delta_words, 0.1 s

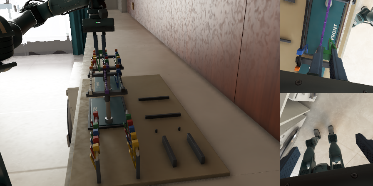R -362 223 325, 0 100 0, -58 0 -82, 110. L -149 234 993, 2 99 -16, -99 0 -15, 14. Base. Camera 481, -1 37 93, 100 2 0

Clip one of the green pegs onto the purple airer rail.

R right 0 L left 1 down 22 away 35 tipaway 5 tipleft 1 close 14 B500500500
